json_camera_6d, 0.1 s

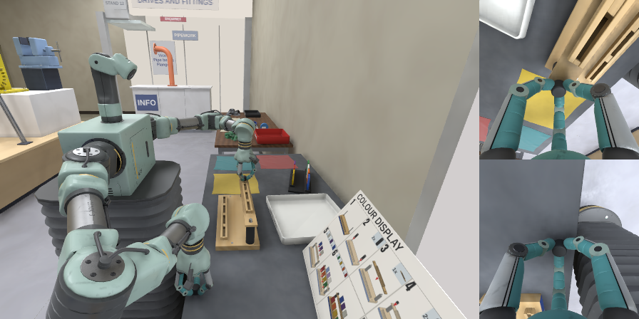R -127 374 677, -1 93 36, -89 -17 42, 18, tips 0 -16 145, 15 8 146, -16 9 145. L 21 85 1112, -2 93 37, -45 32 -83, 17, tips 0 15 145, 14 -9 145, -15 -8 146. Base. Camera 617, 1 -93 -37
{"right": {"position": [-0.127, 0.374, 0.677], "rotation": [-0.454, 0.319, -0.832, -0.891, -0.174, 0.420], "gripper": 0.018, "thumb": [0.000, -0.016, 0.145], "index": [0.015, 0.008, 0.146], "middle": [-0.016, 0.009, 0.145]}, "left": {"position": [0.021, 0.085, 1.112], "rotation": [0.890, 0.181, -0.417, -0.455, 0.322, -0.831], "gripper": 0.017, "thumb": [0.000, 0.015, 0.145], "index": [0.014, -0.009, 0.145], "middle": [-0.015, -0.008, 0.146]}, "base": [0.000, 0.000, 0.000]}

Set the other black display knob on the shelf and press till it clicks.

{"right": {"position": [-0.127, 0.374, 0.677], "rotation": [-0.454, 0.319, -0.832, -0.891, -0.174, 0.420], "gripper": 0.003, "thumb": [0.000, -0.005, 0.141], "index": [0.001, 0.001, 0.139], "middle": [-0.003, 0.001, 0.138]}, "left": {"position": [0.021, 0.086, 1.112], "rotation": [0.890, 0.181, -0.417, -0.455, 0.322, -0.830], "gripper": 0.001, "thumb": [0.000, -0.005, 0.133], "index": [-0.014, 0.007, 0.124], "middle": [0.015, 0.008, 0.123]}, "base": [0.000, 0.000, 0.000]}
